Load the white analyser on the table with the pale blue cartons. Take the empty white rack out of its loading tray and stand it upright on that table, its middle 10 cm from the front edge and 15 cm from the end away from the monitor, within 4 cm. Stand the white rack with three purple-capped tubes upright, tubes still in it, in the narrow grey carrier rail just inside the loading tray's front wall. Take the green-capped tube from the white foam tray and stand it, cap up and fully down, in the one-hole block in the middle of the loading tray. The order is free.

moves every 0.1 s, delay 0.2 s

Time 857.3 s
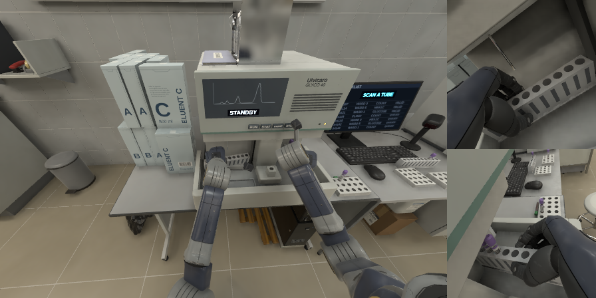C539 R569606367496570572600509497021t514529624i521565625m504565624r488563621l472564609e572623284 L494617372504588547514546412021t516471624i521434625m505435624r488437622l473436609e477627261

R500498493502499499500 L499496494500502500500
R502497484504497498500 L499492488500505500500
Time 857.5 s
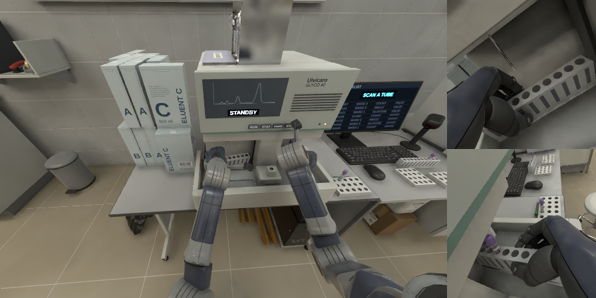C539 R569606367496569572600509497021t514529624i521565625m504565624r488563621l472564609e566626283 L494617372504588547514546412021t516471624i521434625m505435624r488437622l473436609e477627261

R505494470507493497500 L498484477500509500500
R507492457510489496500 L496477466500513499500
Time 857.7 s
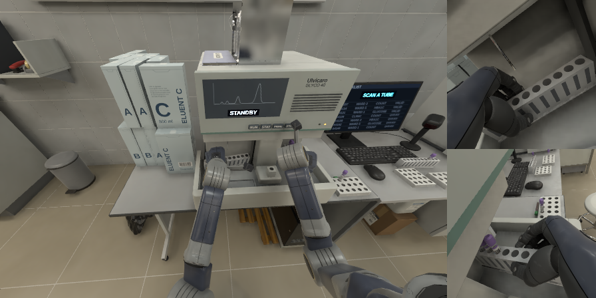C539 R570606364495568573600508500021t514529624i521565625m504565624r488563621l472564609e565628279 L494616369506588546511545412021t516471624i521434625m505435624r488437622l473436609e477627260

R507490452512487496500 L486473465499511499500
R504490455511486496500 L472474471498506500500
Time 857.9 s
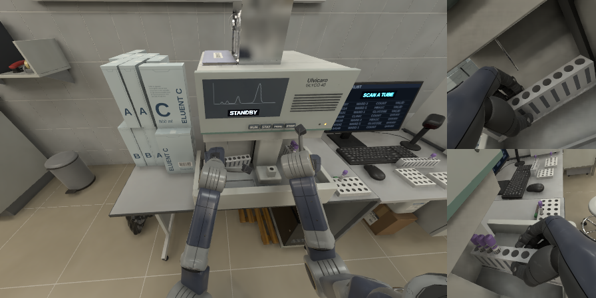C539 R571605358492564576600506506021t514529624i521565625m504565624r488563621l472564609e564634268 L493612364509589546505545411021t516471624i521434625m505435624r488437622l473436609e474629258

R499492465509485496500 L461477479497503500500e501496510
R494494476506483497500 L455481485497500499500e503494515
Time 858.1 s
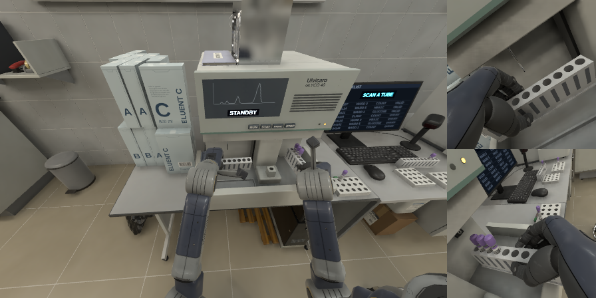C539 R572602348486557581599502516021t514529624i521565625m504565624r488563621l472564609e559638255 L490607357513589544498545411021t515471624i521434625m505435624r488437622l473436609e473630259

R490495487504482499500 L451486490497499499500e500493518
R487496494502482500500 L450492494496498500500t499475491m500505499r500505498
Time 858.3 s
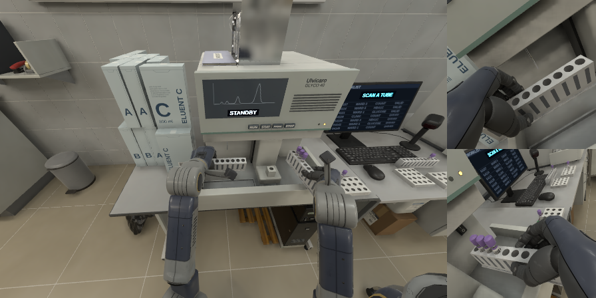C539 R572601342477553582596498528021t514529624i521565625m504565624r488563621l472564609e553639246 L481602353514590542497543410021t515471624i521434625m505435624r488437622l473436609e474628262

R485496497501482500500 L449497497496498500500
R483497499500481500500 L449501499497498500500
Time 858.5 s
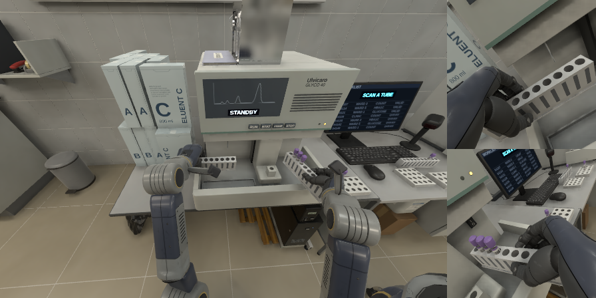C539 R569600339466551579591497541021t514529624i521565625m504565624r488563621l472564609e551639244 L470599351514590540498541409021t515471624i521434625m505435624r488437622l473436609e473627267

R483497500500481500500 L449502501497498500500
R484497500500482500500 L449502502497498499500
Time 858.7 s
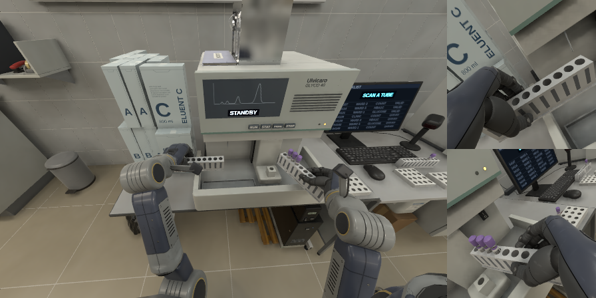C539 R564599339453551572582496557021t514529624i521565625m504565624r488563621l472564609e552639245 L457600351513592538500538407021t515471624i521434625m504436625r487438621l473436609e471626271

R483497500500482500500 L449503502497498499500
R483497500500481500500 L449505501497498500500e484491522
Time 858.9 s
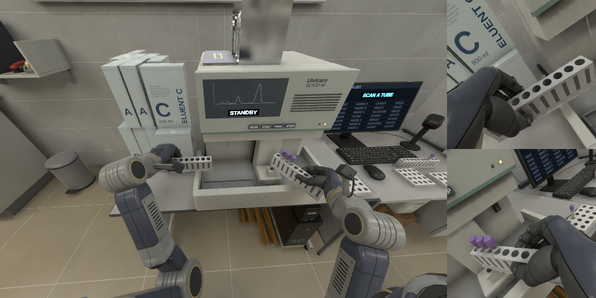C539 R561599339446552566576496565021t514529624i521565625m504565624r488563621l472564609e554639247 L448600351513592536501536407021t515471624i521434625m504436625r487438621l473436609e467624276

R482497501501481500500 L452511501497498500500e484494516
R482497501501482501500t502523492 L456519502497498500500e482499509
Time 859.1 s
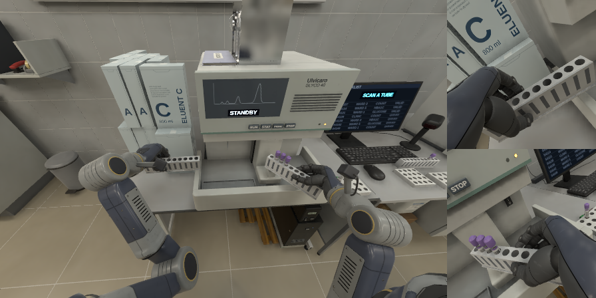C539 R556598338435552556563496577021t514529624i521565625m504565624r488563621l472564609e557639249 L434601352513593533503533406021t515471624i521434625m504436625r487438621l473436609e464622281

R479498502500482501500 L462529502497498500500e484505500
R475498504500481500500 L469537501497499500500t499475491r501504499l499500500e488509491
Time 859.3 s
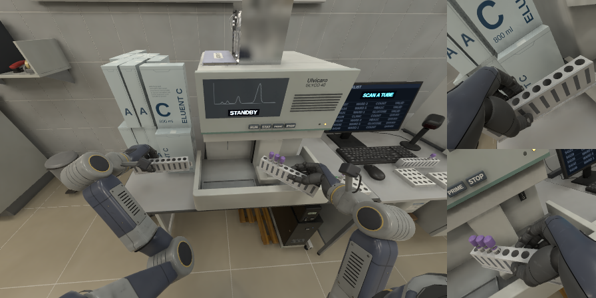C539 R552598339428551546552496585021t514529624i521565625m504565624r488563621l472564609e560638251 L424605352513594531504531405021t515471624i521434625m504436625r487438621l473436609e460621283

R470499506500481500500 L477543502497500500500e492512485
R466499509500482500500 L483547502497499500500e495514482
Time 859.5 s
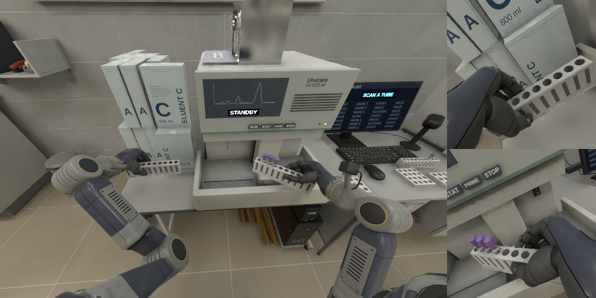C539 R548597339423551538543496590021t515529624i521565625m504565624r488563621l472564609e563637254 L419611353513595530505529404021t515471624i521434625m504436625r487438621l473436609e457623282

R460500512500482500500 L487545501498499499500e497513482
R454501514500482500500 L490541501498500499500e497510484
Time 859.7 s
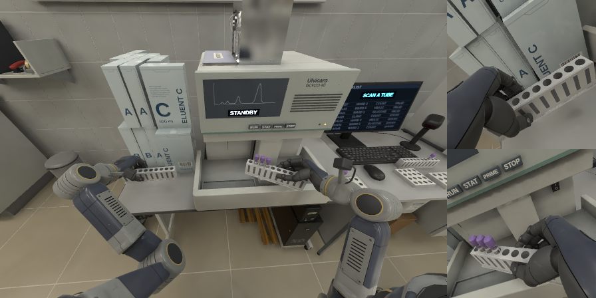C539 R541598340418551527529496596021t515529624i521565625m504565624r488563621l472564609e566636258 L414622353513595527505527404021t515471624i521434625m504436625r488437622l472436609e456626278

R451502515500482500500 L493532500e498507488
R450503515501483500500 L497521499
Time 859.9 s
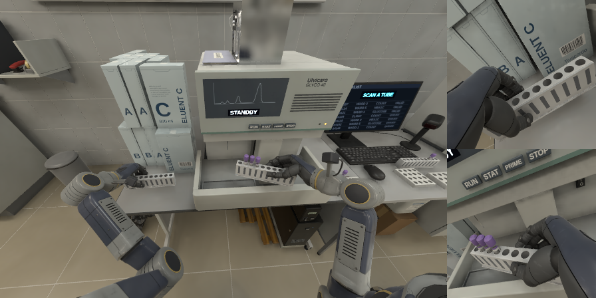C539 R531598343416552515515497599021t515529624i521565625m504565624r488563621l472564609e568634263 L412631353514596526505525403021t515471624i521434625m504436625r488437622l472436609e455628274

R456510513501485501500 L500511499
R465519511501488501500 L500506499
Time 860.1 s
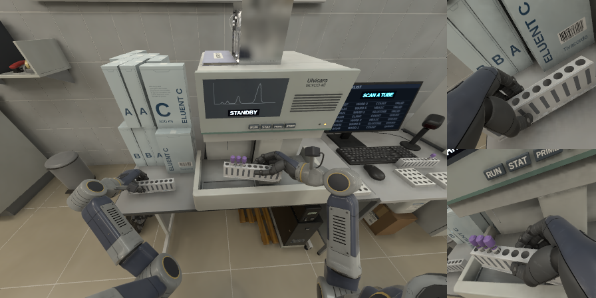C539 R520598346415552503501497600021t515529624i521565625m504565624r488563621l472564609e569632268 L410638353514596525505524403021t515471624i521434625m504436625r488437622l472436609e455630272

R478527507502493500500 L501503499l501502500
R490531502 L501501499t499478492i500513496
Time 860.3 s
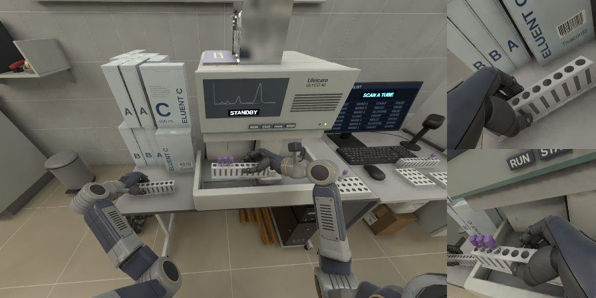C539 R509603349415551492488496599021t515529624i521565625m504565624r488563621l472564609e568632271 L410641353514596525505524403021t515471624i521434625m504436625r488437622l472436609e455630271

R498527499 Lt499490497i500506498m500502499r500502499l500501500
R500519499501501500500 Lt500501500i500499500m500499500r500499500l500499500
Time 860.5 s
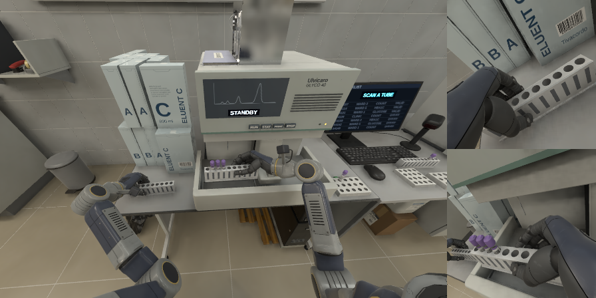C539 R507608350415552490485495599021t515529624i521565625m504565624r488563621l472564609e566633268 L411641353514596525505524403021t515471624i521434625m504436625r488437622l472436609e455630270

R500511500 Lt500501500i500498500m500498500r500498500l500497500
Lt500502500i500497500m500497500r500497500l500497500
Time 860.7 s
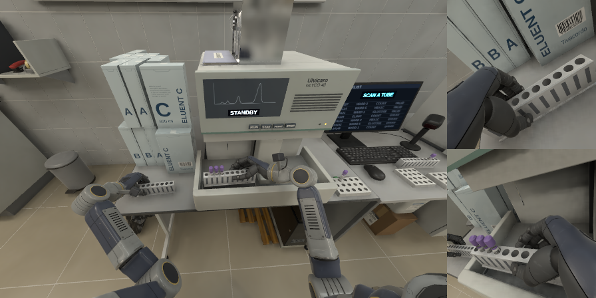C539 R506613350415552491486494599021t515529624i521565625m504565624r488563621l472564609e564635265 L411641354514596525505524403022t515472624i521435625m504436625r488437622l472436609e455630271

Lt500503500i500496500m500496500r500496500l500495500
Lt500510500i500491500m500491500r500489500l500489500
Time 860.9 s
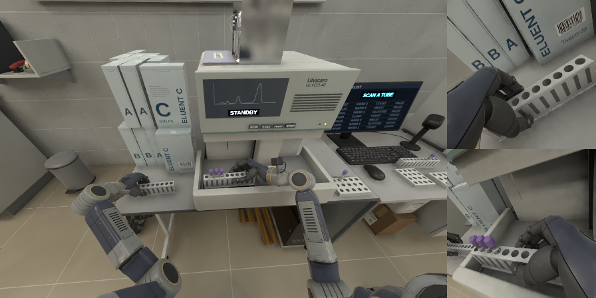C539 R506616350415552491486494599021t515529624i521565625m504565624r488563621l472564609e564635264 L411641353514596525505524403026t515474624i521432625m504434625r488435622l472434609e455631270

Lt500508500i500493500
hold
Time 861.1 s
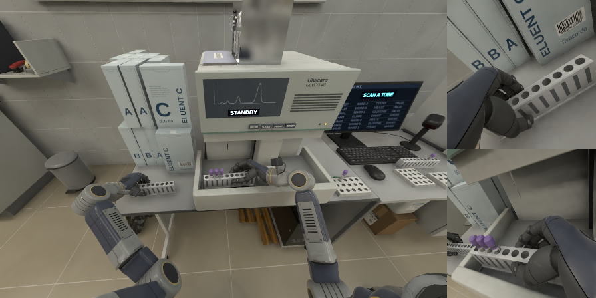C539 R506616350415552491486494599021t515529624i521565625m504565624r488563621l472564609e564635264 L411641353514596525505524403029t515475624i521430625m504432625r488433622l472431609e455631270

Lt500501500
R501499499 L501499499l500499500
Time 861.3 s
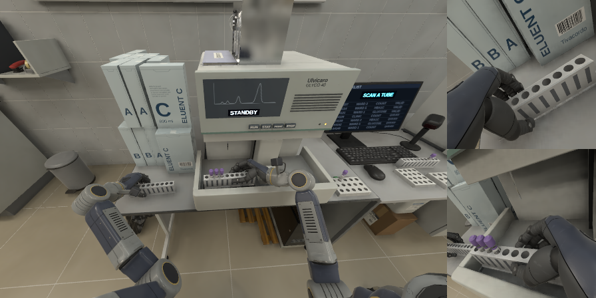C539 R506615350415552491486494599021t515529624i521565625m504565624r488563621l472564609e564635264 L411641354514596525505524403042t515482624i521425625m504426625r488425622l472424609e455631270

hold
R501499499500500501500
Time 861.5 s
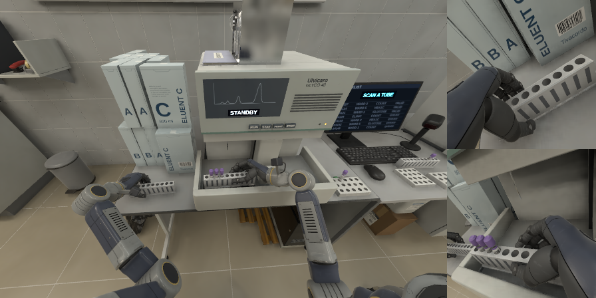C539 R506615350415552491486494599021t515529624i521565625m504565624r488563621l472564609e564635264 L411641353514596525505524403043t515482624i521424625m504425625r488424622l472423609e455631270

hold
hold
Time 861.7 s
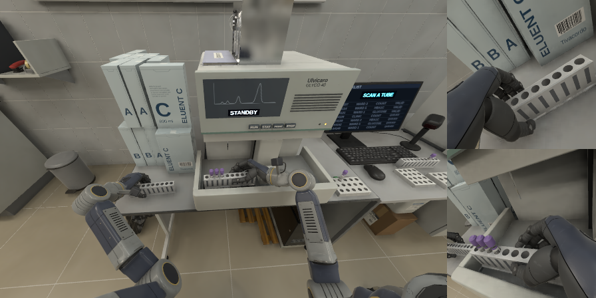C539 R507615350415552491486494599021t515529624i521565625m504565624r488563621l472564609e564635264 L411641353513596525505524403042t515482624i521424625m504425625r488424622l472422609e455631270

R499502499499501500500 L500493499
R498505500497502500500 L500486498
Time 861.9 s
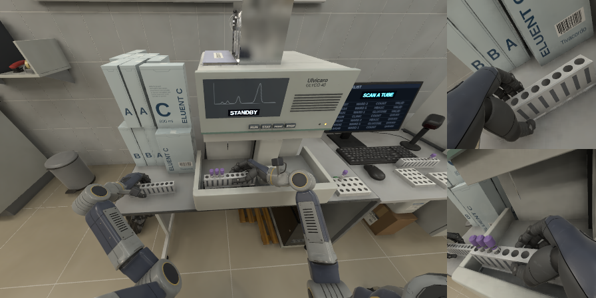C539 R507615350415551491486494599021t515529624i521565625m504565624r488563621l472564609e564635264 L411641353513596525505524403042t515482624i521424625m504425625r488424622l472422609e455631270

R498507500497502500500 L501476497501501500500
R499507499t501517495i499489497 L505470495503502500500t500501500m500499500r500499500l500499500
